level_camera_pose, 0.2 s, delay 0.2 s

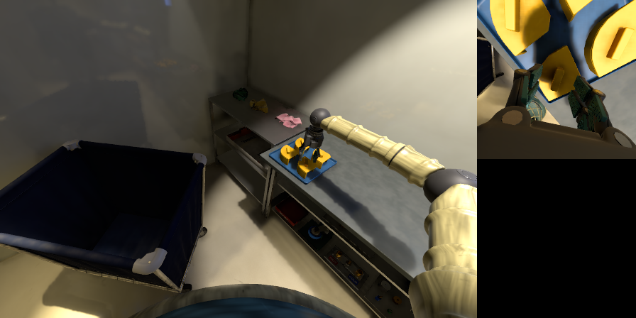R 366 661 753, 0 100 0, 98 0 -21, 61. Base. Head -5 42. Camera 766, 0 67 74, 100 0 0
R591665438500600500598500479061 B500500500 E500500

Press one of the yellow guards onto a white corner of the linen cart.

R591673438500600500598500480035
